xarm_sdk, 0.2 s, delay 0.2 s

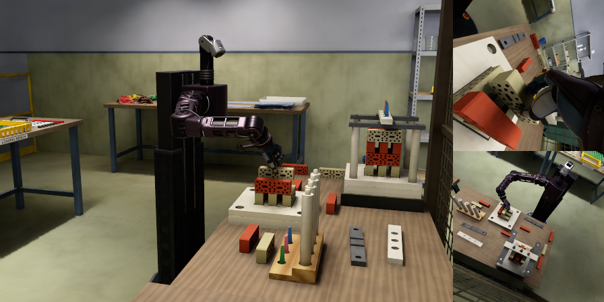R 524 -274 172, 41 10 -91, -25 97 0, 24, tips 12 21 104, 20 58 105, 5 58 105, -8 36 47, -18 35 43. Base. Camera 1196 -1747 586, -50 84 -21, 86 51 0
arm.set_servo_cartesian([523.8, -273.7, 172.2, -179.8, 24.9, -165.3])
arm.set_gripper_position(257)
arm.move_thumb(12.4, 21.4, 104.3)
arm.move_index(19.7, 58.3, 105.1)
arm.move_middle(5.1, 58.5, 105.2)
arm.move_ring(-8.1, 35.5, 46.7)
arm.move_little(-18.3, 35.0, 43.0)
base.move(0.0, 0.0, 0.0)

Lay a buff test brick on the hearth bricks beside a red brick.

arm.set_servo_cartesian([522.7, -273.9, 162.4, -179.8, 24.8, -165.3])
arm.set_gripper_position(100)
arm.move_thumb(14.2, 46.4, 95.3)
arm.move_index(18.8, 45.2, 101.8)
arm.move_middle(4.6, 46.3, 100.9)
arm.move_ring(-8.1, 35.6, 46.5)
arm.move_little(-17.8, 34.3, 43.6)
base.move(0.0, 0.1, 0.0)
